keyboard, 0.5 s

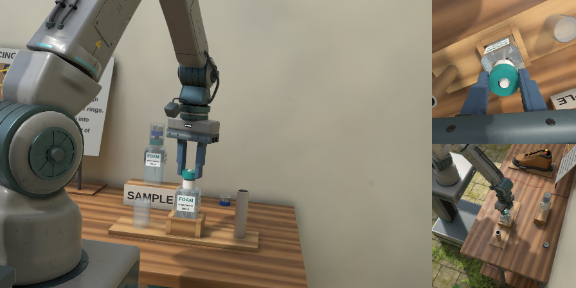R -40 240 1006, -1 100 -1, -90 0 43, 33. Base. Camera 396, 1 17 99, 100 -8 0

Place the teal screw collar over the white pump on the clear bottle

> a1 f8 w1 x10
